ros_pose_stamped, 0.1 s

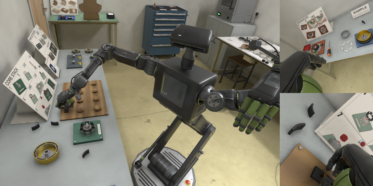R 520 -449 14, -6 -15 -99, 91 -42 1, 6, tips 17 32 106, 18 62 108, 7 43 74, -10 41 66, -22 39 59. L 281 403 438, 0 0 -100, -100 0 0, 96, tips 15 12 123, 21 -106 124, 4 -106 125, -13 -107 122, -28 -104 102. Base. Camera 804 495 774, -57 -60 -56, -76 65 7
right_pose: {position: {x: 0.5204, y: -0.4492, z: 0.0140}, orientation: {x: 0.839, y: 0.539, z: -0.064, w: 0.047}}
right_gripper: {position: 0.0057}
right_thumb: {thumb_x: 0.0174, thumb_y: 0.0320, thumb_z: 0.1060}
right_index: {index_x: 0.0180, index_y: 0.0622, index_z: 0.1076}
right_middle: {middle_x: 0.0066, middle_y: 0.0432, middle_z: 0.0738}
right_ring: {ring_x: -0.0101, ring_y: 0.0406, ring_z: 0.0658}
right_little: {little_x: -0.0217, little_y: 0.0390, little_z: 0.0594}
left_pose: {position: {x: 0.2814, y: 0.4028, z: 0.4381}, orientation: {x: -0.707, y: 0.707, z: 0.000, w: 0.000}}
left_gripper: {position: 0.0960}
left_thumb: {thumb_x: 0.0150, thumb_y: 0.0120, thumb_z: 0.1231}
left_index: {index_x: 0.0211, index_y: -0.1056, index_z: 0.1242}
left_middle: {middle_x: 0.0040, middle_y: -0.1062, middle_z: 0.1253}
left_ring: {ring_x: -0.0126, ring_y: -0.1069, ring_z: 0.1215}
left_little: {little_x: -0.0282, little_y: -0.1044, little_z: 0.1022}
base: {forward: 0.0000, left: 0.0000, turn_left: 0.000}

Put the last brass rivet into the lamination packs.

right_pose: {position: {x: 0.5212, y: -0.4486, z: 0.0101}, orientation: {x: 0.839, y: 0.539, z: -0.062, w: 0.049}}
right_gripper: {position: 0.0058}
right_thumb: {thumb_x: 0.0174, thumb_y: 0.0319, thumb_z: 0.1060}
right_index: {index_x: 0.0180, index_y: 0.0621, index_z: 0.1075}
right_middle: {middle_x: 0.0065, middle_y: 0.0433, middle_z: 0.0735}
right_little: {little_x: -0.0213, little_y: 0.0395, little_z: 0.0590}
left_pose: {position: {x: 0.2814, y: 0.4028, z: 0.4382}, orientation: {x: -0.707, y: 0.707, z: 0.000, w: 0.000}}
base: {forward: 0.0000, left: 0.0001, turn_left: 0.000}
